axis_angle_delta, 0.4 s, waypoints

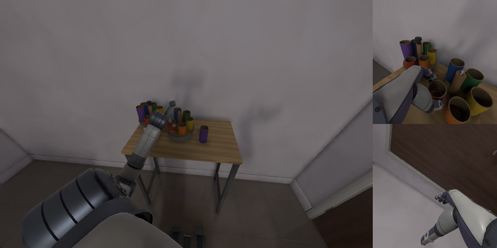R 536 -244 412, 88 47 11, 46 -88 5, 96, tips 15 -12 123, 21 106 124, 4 106 125, -13 107 122, -28 104 102. L 530 535 125, 63 -8 -77, -12 -99 0, 45, tips 14 -15 124, 24 -75 125, 6 -76 125, -10 -42 56, -22 -41 51. Head 41 37. Camera 116 57 588, 61 52 -60, 65 -76 0

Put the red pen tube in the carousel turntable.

right position: 0.0 0.0 0.0
left position: 0.1 0.0 -1.8; gripper: 3.0; thumb: 0.1 -1.5 -0.2; index: -0.1 0.8 -0.1; middle: 0.0 0.8 -0.2; ring: 0.0 0.0 0.0; little: 0.1 0.0 0.0
